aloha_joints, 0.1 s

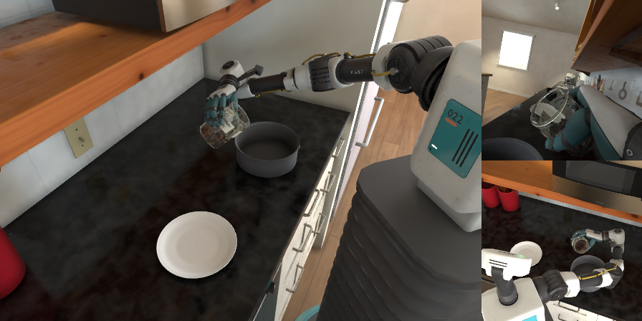R joints -5 64 50 -29 96 94, 331 -482 163, 10 75 -66, 63 46 62, 85, tips 16 -4 124, 21 101 126, 4 92 126, -13 92 122, -28 95 107. Torso joints 454. Camera 544 307 705, -23 -73 -64, -95 31 0
[-0.081, 1.118, 0.874, -0.511, 1.683, 1.640, 0.89, 0.016, -0.004, 0.124, 0.021, 0.101, 0.126, 0.004, 0.092, 0.126, -0.013, 0.092, 0.122, -0.028, 0.095, 0.107, 0.454]

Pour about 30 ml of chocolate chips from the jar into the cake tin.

[-0.164, 1.157, 0.862, -0.445, 1.748, 1.425, 0.72, 0.018, 0.041, 0.121, 0.020, 0.083, 0.129, 0.005, 0.081, 0.124, -0.012, 0.089, 0.122, -0.028, 0.096, 0.107, 0.454]
